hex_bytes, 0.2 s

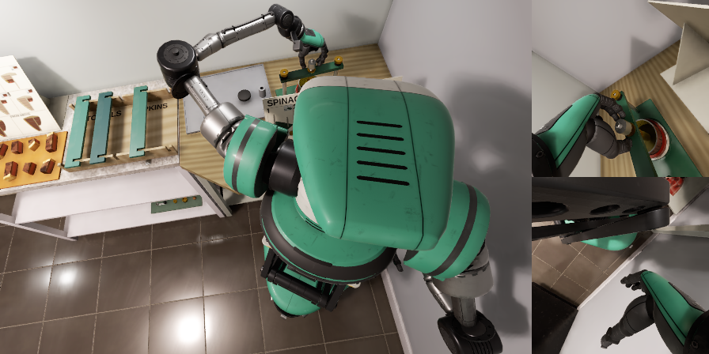R 350 994 107, 24 46 -86, -3 89 46, 96, tips 15 -12 123, 21 106 124, 4 106 125, -13 107 122, -28 104 102. L 104 734 750, 0 100 0, -96 0 -28, 39, tips 15 -19 125, 24 -74 125, 7 -74 126, -10 -40 63, -22 -40 58. Base. Camera 1778, -7 91 40, 100 8 0

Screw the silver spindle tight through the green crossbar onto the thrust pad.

8008008008008008000008008008008008008008008008008008008008008008007FE7FC7F67EA802459967800800800800800800800800800800801810800800800800800800
